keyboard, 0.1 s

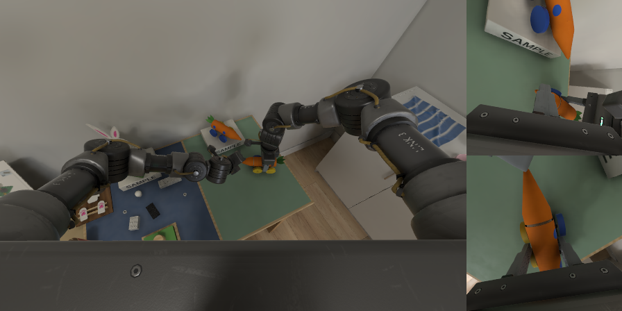R 141 731 408, 0 100 0, 2 0 100, 53. L 22 695 415, 35 69 64, 77 -60 23, 0. Base. Head 0 58. Camera 769, 0 85 52, 100 0 0

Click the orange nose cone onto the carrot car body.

L> a3 i3 e2 j6
